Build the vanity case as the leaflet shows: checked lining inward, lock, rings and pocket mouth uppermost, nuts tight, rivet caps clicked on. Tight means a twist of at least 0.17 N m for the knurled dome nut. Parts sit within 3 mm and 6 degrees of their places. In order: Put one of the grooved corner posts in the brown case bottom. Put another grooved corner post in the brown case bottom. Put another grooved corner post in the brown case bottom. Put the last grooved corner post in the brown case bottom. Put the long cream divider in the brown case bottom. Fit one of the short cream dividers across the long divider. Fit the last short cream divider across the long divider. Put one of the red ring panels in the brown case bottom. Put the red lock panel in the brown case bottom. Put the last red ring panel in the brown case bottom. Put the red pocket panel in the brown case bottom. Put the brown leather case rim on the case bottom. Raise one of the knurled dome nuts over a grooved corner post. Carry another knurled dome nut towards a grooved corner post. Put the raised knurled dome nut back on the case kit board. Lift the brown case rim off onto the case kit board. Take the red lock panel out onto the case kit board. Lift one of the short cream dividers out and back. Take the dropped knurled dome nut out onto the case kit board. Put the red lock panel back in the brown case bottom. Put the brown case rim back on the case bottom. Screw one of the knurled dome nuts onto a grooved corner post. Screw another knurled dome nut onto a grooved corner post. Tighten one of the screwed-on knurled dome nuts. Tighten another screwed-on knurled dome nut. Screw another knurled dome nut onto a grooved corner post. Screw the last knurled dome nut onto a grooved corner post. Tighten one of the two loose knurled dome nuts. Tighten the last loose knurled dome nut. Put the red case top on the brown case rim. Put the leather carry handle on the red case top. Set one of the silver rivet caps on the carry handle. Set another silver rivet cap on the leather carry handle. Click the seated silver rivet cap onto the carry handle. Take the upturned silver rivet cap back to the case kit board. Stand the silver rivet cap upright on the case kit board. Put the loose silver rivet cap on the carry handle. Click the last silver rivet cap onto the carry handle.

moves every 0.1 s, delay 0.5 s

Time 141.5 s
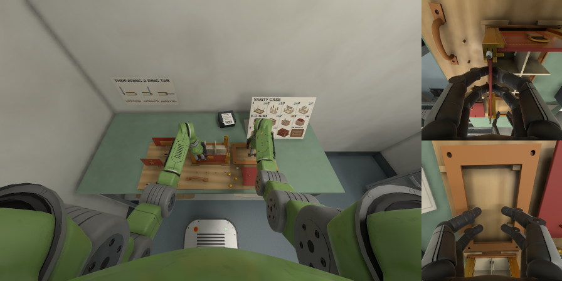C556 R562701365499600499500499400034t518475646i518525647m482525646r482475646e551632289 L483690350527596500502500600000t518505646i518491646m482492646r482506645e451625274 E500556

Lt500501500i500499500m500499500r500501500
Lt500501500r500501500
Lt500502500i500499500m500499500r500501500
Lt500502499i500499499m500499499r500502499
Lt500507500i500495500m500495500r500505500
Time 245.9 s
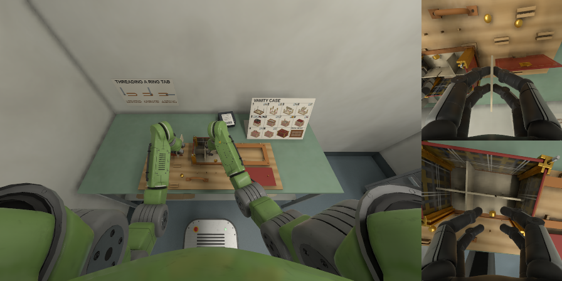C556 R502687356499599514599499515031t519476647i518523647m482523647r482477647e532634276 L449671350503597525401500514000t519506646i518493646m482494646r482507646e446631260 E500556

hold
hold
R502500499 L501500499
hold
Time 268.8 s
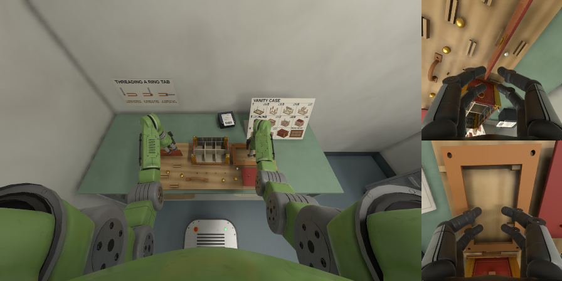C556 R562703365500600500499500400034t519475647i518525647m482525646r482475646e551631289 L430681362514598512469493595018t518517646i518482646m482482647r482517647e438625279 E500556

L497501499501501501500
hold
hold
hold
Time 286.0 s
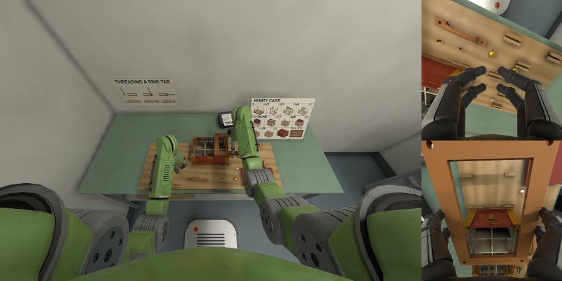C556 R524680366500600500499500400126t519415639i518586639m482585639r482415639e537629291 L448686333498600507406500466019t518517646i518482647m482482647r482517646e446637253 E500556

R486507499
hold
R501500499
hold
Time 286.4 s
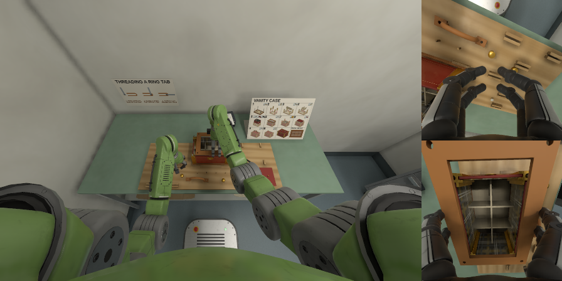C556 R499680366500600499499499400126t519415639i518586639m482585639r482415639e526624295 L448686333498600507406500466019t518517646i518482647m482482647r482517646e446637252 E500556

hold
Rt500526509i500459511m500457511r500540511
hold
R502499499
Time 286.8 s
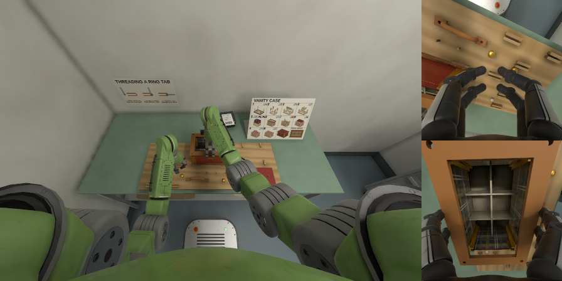C556 R495682366500600500499500400126t519415639i518586639m482585639r482415639e524624295 L448686333498600507406500466019t518517646i518482647m482482647r482517646e446637252 E500556

hold
hold
hold
hold
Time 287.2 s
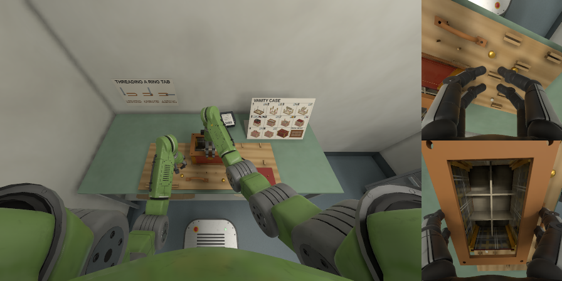C556 R495682367499600500499500400126t519415639i518586639m482585639r482415639e524624295 L448686333498600507406500466019t518517646i518482647m482482647r482517646e446637252 E500556

R501500499
R501501500
R501503499
R501504499
R501504498
R500503499
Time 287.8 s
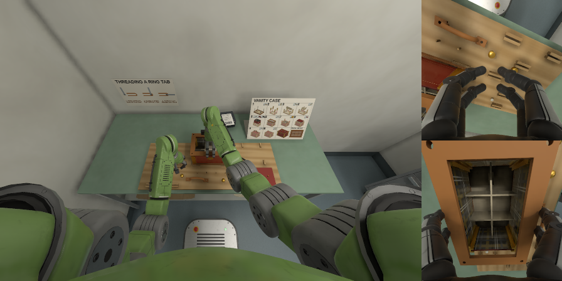C556 R495682367499600500499500400126t519415639i518585639m482585639r482415639e524624295 L448686333498600507406500466019t518517646i518482647m482482647r482517646e446637253 E500556

R500504499
R501504499
R501504499
R501503499
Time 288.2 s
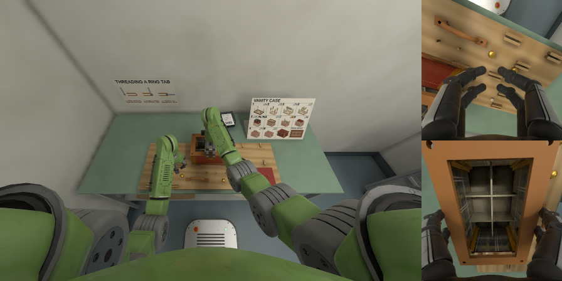C556 R495684367499600500499500400126t519415639i518585639m482585639r482415639e524624295 L448686333498600507406500466019t518517646i518482647m482482647r482517646e446637252 E500556

R500503499
R500503499
hold
hold
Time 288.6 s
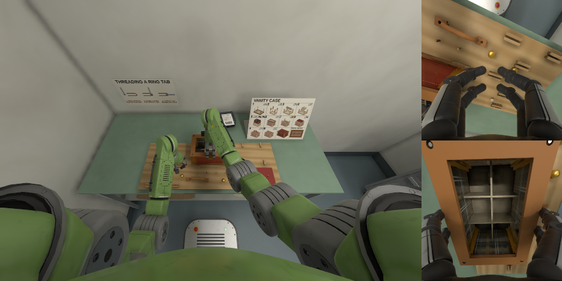C556 R495686367500600500499500400126t519415639i518585639m482585639r482415639e524624295 L448686333498600507406500466019t518517646i518482647m482482647r482517646e446637252 E500556

Rt500520507i500469510m500468510r500530510 L501493499
Rt500507503i500490505m500490505r500510505 L501488499
R501499498t500499500i500501500m500501500r500499500 L501490499
R501497498t500499499i500501499m500501499r500499499
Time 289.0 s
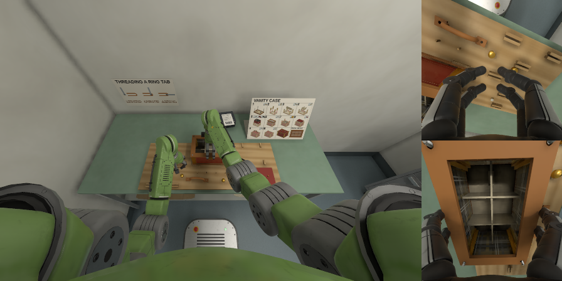C556 R495687367499600500499500400126t519415639i518586639m482585639r482415639e524624295 L448686333498600507406500466019t518517646i518482647m482482647r482517646e446637253 E500556

R501489499t500498499i500501499m500501499r500499499
R500481499t500498498i500502498m500502498r500498498
R500480499t500494495i500506497m500506497r500494497
R501485499i500505497m500504497r500495497
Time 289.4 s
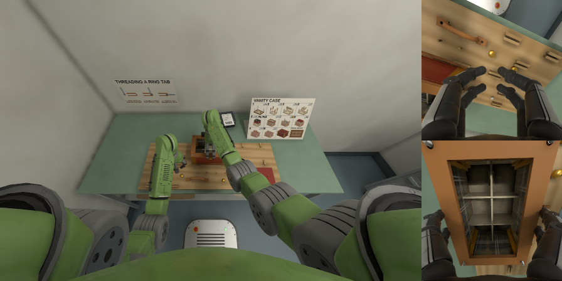C556 R495687367499600500499500400126t519415639i518586639m482586639r482414639e524624295 L448684333498600507406500466019t518517646i518482647m482482647r482517646e446636253 E500556

R501491499t500496497i500503498m500503498
hold
Rm500501499
hold
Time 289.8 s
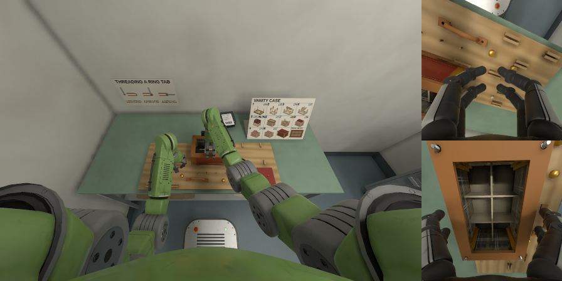C556 R495682367499600500499500400126t519412637i518588637m482588637r482412637e524624295 L448683333498600507406500466019t518517646i518482647m482482647r482517646e446636253 E500556

hold
Ri500501500
hold
hold
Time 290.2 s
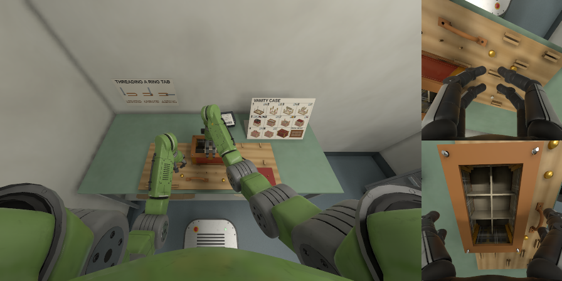C556 R495679367499600500499500400126t519406633i518592634m482592634r482407635e524624295 L448683333498600507406500466019t518517646i518482647m482482647r482517646e446636253 E500556

L501499499
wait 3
Lt500508503i500492502m500492503r500508503
Lt500523505i500474505m500474505r500526505
Lt500540504i500456503m500456503r500545503
Lt500545499i500453498m500453498r500548498
Lt500536495i500466495m500466495r500535495
Lt500519495i500482495
Lt500508497
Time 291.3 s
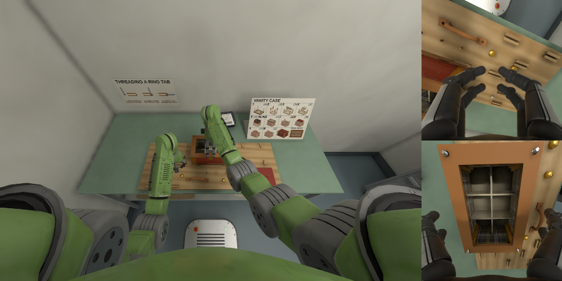C556 R495679367499600500499500400126t519406633i518593634m482592634r482407635e524624295 L448683333498600507406500466035t518526649i518475649m482474649r482525649e446636253 E500556

Lt500502499r500502499
hold
Rt500502502i500498501m500499501r500501501
Rt500507506i500493505m500494505r500506505
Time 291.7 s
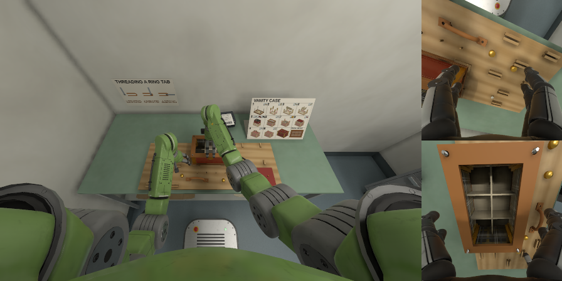C556 R495679367499600500499500400126t519406633i518593634m482592634r482407635e524624295 L448683333498600507406500466126t518572647i518429648m482428648r482572648e446636253 E500556

Rt500514510i500486509m500487509r500513509
Rt500517511i500483511m500483511r500517511
Rt500513508i500486508r500514508
hold
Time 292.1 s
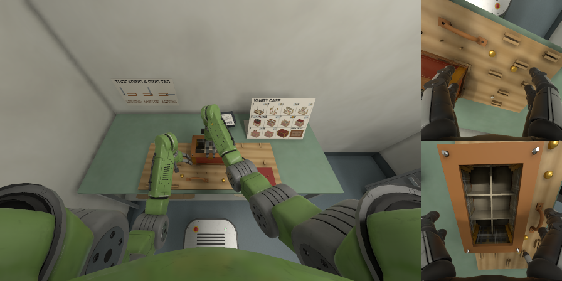C556 R495679367499600500499500400126t519407634i518593634m482592634r482407635e524624295 L448683333498600507406500466126t518574646i518426647m482427647r482574647e446636253 E500556

Rm500496502
hold
R501499499500499501500t500501500i500498501m500498501r500502501 Lt500498500i500501500m500501500r500499500
R503499493500495501500t500507500i500492501m500492501r500508501 L501497499t500492500i500507500m500506500r500493500
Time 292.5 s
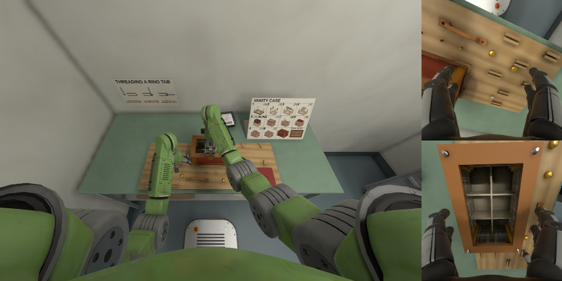C556 R495679367499600500499500400126t519423645i518578645m482578644r482422645e524624295 L448683333498600507406500466126t518574646i518426647m482426647r482574647e446636253 E500556

R506499484500489501500t500512500i500487500m500487500r500513500 L501494499t500487500i500512500m500511500r500488500
R511499471500481501500t500511500 Lt500488500i500511500m500511500r500489500
R515500461500475501500t500509499i500490499m500490499r500510499 L501501498500499500500t500491500i500511499m500510499r500490499
R517500456499471501500t500506500i500489500m500489500r500511500 L501508498t500494500i500511499m500510499r500489499
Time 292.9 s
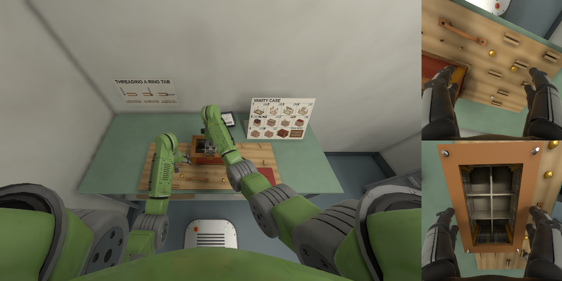C556 R495679367499600500500500400126t519426647i518574646m482574646r482426646e524624295 L448683333498600507406500466126t518574646i518426647m482427647r482574647e446636253 E500556

R517500455499468501500t500505500i500488500m500488500r500512500 L501514499t500496500i500511500m500510500r500489500
R516500456499469501500t500505500i500488500m500488500r500512500 L500518500t500496500i500513500m500512500r500488500
R516501458498471501500t500507500i500488497m500488497r500512497 L500519499t500494500i500513495m500512498r500487496
R514501464498474500500t500508500i500488492m500488492r500512492 L500519499t500492500i500512492m500511495r500488493
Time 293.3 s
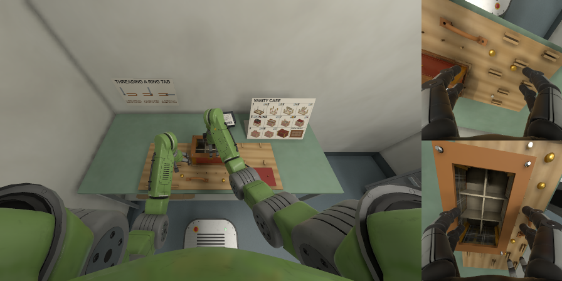C556 R499679356497600500525500403105t519439647i518560647m482560647r482439647e529630285 L448682333498600506406500466104t518560647i518440647m482439647r482561647e446635253 E500556

R511502471498479500500t500508500i500487487m500487487r500513487 L500519499t500491500i500512486m500512488r500488487
R507507478498485500500t500509498i500488487m500488487r500512487 L500519499t500491498i500512488m500513486r500488487
R505514484499490500500t500509494i500490491m500489491r500511491 L500518499t500491494i500511492m500511489r500489491
R505524486499491500500t500509491i500491496m500491496r500509496 L500519499t500491491i500505497m500510495r500491496
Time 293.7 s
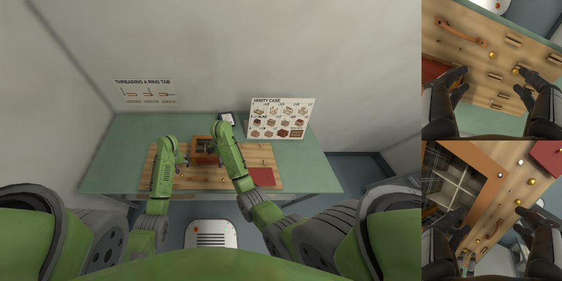C556 R506679338496600498564501423084t519446647i518546646m482546646r482454646e535636269 L448689333498600506406500466083t518554647i518455646m482453646r482546646e446637253 E500556

R506533485499490500500t500510488i500498499m500498499r500502499 L500519499t500490487i500503499m500503498r500498499
R507539483499489500500t500511489i500496500m500497500r500503500 L500517500t500489489i500503499m500504499r500496499
R507541481500488500500t500510493i500498500 L501516499t500491493i500503500r500498500
R506537483500489501500t500508497 L501514498t500493497
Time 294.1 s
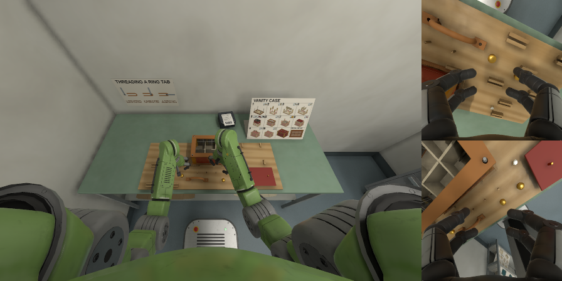C556 R509682328497600496581500441057t519458645i518530632m482530632r482470632e538637261 L448698333498600506406500466056t518542645i518470631m482469633r482530632e446639252 E500556

R505531485500490501500t500497503i500495498m500495498r500505498 L500510499t500502503i500504499m500504499r500496499
R504522489500493501500t500496503i500499500m500499500r500501500 L500507499t500507503i500501500m500501500r500499500
R502515493501496500500t500502499 L500505499t500501499
R501508496501498500500i500502501 L500503499t500500498i500502499m500502499r500498499
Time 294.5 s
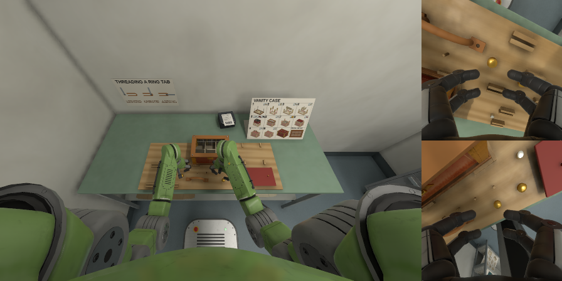C556 R512698322498600494589499455039t519471632i518525631m482526631r482474631e541641254 L448706333498600506406500466039t518529631i518474630m482474631r482526631e446640252 E500556

Rm500501500r500499500 Lt500492496i500512495m500512495r500488495
Rt500502499i500501500 Lt500500499i500499500m500499500r500501500
Lt500497500
Lt500498501i500493503m500493503
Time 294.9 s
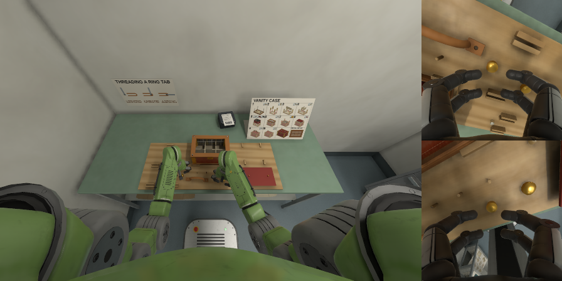C556 R513709317498600493594500465037t519470633i518523630m482523631r482477631e542643250 L448709333498600506406500466040t518532633i518476630m482476630r482524630e446641252 E500556

hold
Lt500498500
hold
hold
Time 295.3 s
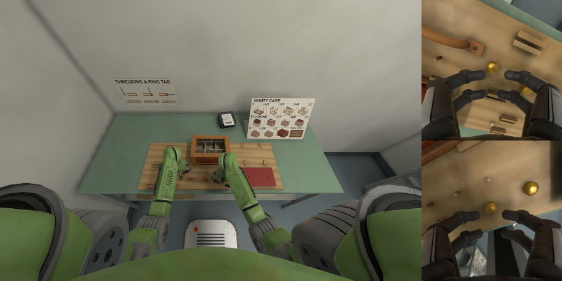C556 R513709317498600493594500466033t519475631i518524631m482524631r482476631e543643249 L448710333498600506406500466033t518528630i518479629m482479629r482521629e446641252 E500556

R500501499 L500501499
R500508499 L500508499
R500515499 L500515500
R500516499 L500516500
R500512500 L500512500
R500507499 L500506499
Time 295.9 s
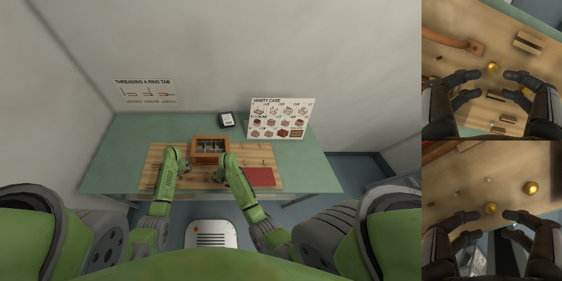C556 R513709317498600494594500466033t519475631i518524631m482524631r482476631e543643249 L448710333498600506406500466033t518525631i518476631m482476631r482524630e446641252 E500556

hold
L500501498
hold
Rt500506500i500495500m500494500r500506500 Lt500494500i500505500m500506500r500495500
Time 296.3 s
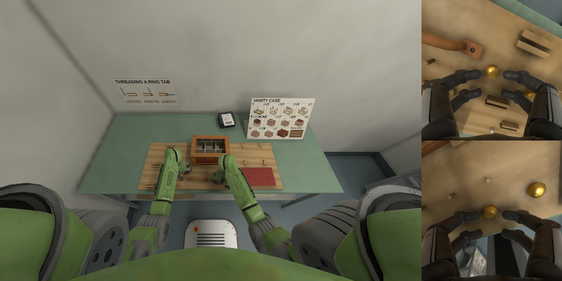C556 R513714317498600493594500466033t519475631i518524631m482524631r482476631e542643250 L448715333498600506406500466033t518525631i518476631m482476631r482524630e446641253 E500556

Rt500511500i500489500m500489500r500511500 Lt500489500i500511500m500511500r500489500
Rt500501499i500497499m500497499r500503499 Lt500499499i500502499m500502499r500498499
Rt500502498i500494497m500494497r500506497 Lt500498498i500506498m500505497r500495497
Rt500503497i500492495m500494495r500507495 Lt500497498i500507496m500506496r500494496
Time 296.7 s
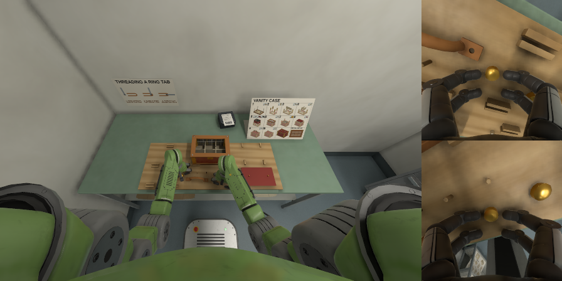C556 R513716317498600494594500466033t519475631i518524630m482524631r482476631e542643250 L448716334498600506406500466032t518525630i518476630m482476631r482524630e446642254 E500556

Rt500507497i500491496m500491496r500509496 Lt500494498i500509496m500509496r500491496
Ri500492497 Lt500494499
Rt500507498i500492498m500495499r500504499 Lt500493498i500508498m500505499r500495499
Rt500507498i500491497r500503500 Li500509498m500503500r500497500
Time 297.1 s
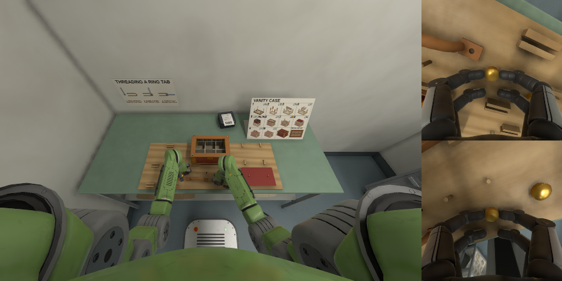C556 R513716317498600494594500466022t519480630i518519630m482518630r482482630e542643250 L448717333498600506406500466022t518520629i518481629m482482630r482518629e446642253 E500556

Rt500508498i500490497m500497500r500503500 Lt500493498i500510497m500503500r500497500
Ri500489496 Lt500492498i500511496m500503500r500497500
Lt500492497
hold
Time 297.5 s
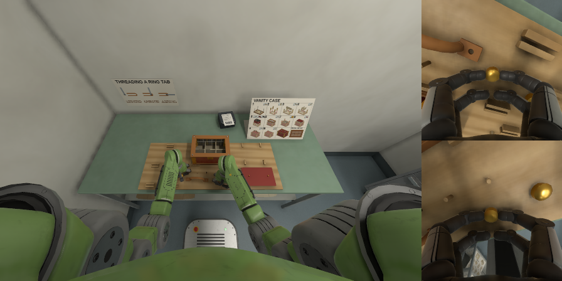C556 R513716317498600494594500466018t519483629i518516628m482510626r482491626e543643250 L448717333498600506406500466018t518518629i518484628m482490626r482510626e446642253 E500556

R501492502500498500500 L501493500
R503478507500493500500 L501479501
R506466514500486500500 L502465504501497500500
R509462521500478500500 L503457508500494500500
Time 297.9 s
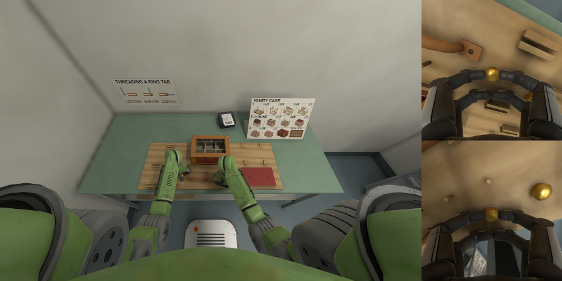C556 R513716317498600494594500466017t519484630i518517630m482507626r482493626e542643250 L448716333498600506406500466017t518517630i518484630m482493626r482507626e446642253 E500556

R511460527500472499500 L504456512500491500500
R512460530499470499500 L505459516500488500500
R512462530499470499500 L507465521499485500500
R512463530500470500500 L508471525499483500500
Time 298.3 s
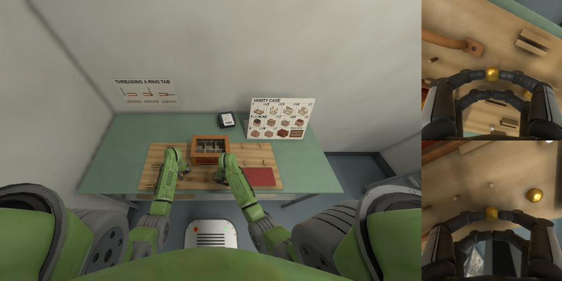C556 R515708320498600494597500476017t519484631i518517630m482507626r482493626e542642251 L448709334498600507407500464017t518516630i518483630m482493627r482507626e446641252 E500556

R511468528500472500500i500490495 L509477530499479500500
R510477525500475500500m500500501 L512482536500474500500
R509487521500478499500e498484520 L514486542500470500500e504494526
R507495516500483499500t500506496e499485515 L514489543500469500500
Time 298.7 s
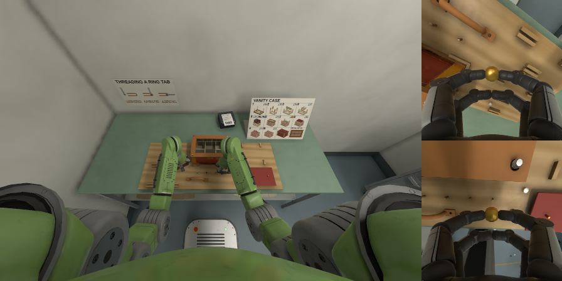C556 R519694331501600493599500512017t519484631i518517630m482507626r482493626e540639260 L450693340497600507412501452017t518516630i518483630m482493627r482507626e446639257 E500556

R504499510500488500500e499491509 L514490544499469500500
R502500504e500497504 L513490544500469500500e510471549
Rt500506497r500500501 L512492541501470500500e509469546
L512492538501472500500e509467541
